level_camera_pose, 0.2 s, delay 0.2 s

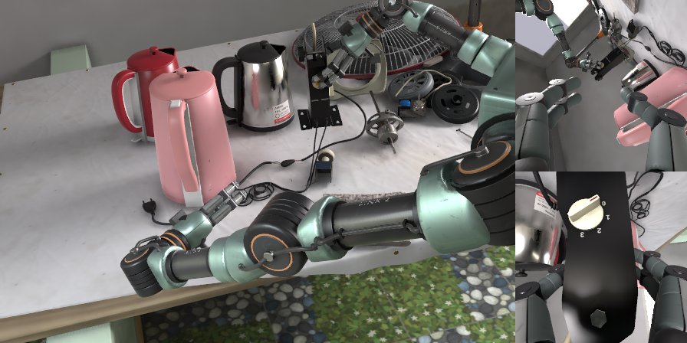R 76 772 1455, -77 64 -5, 6 0 -100, 66, tips 0 -42 145, 12 42 147, -12 41 147. L -130 819 1054, 59 0 81, -56 73 40, 50, tips 0 34 146, 12 -33 147, -12 -33 147. Camera 1004, -5 58 81, 100 9 0
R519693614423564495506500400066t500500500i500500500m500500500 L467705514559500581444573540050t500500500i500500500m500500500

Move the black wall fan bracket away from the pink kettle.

R528699634424564511485500401052t500532492i500472494m500471494 L468705514559500581444573540050
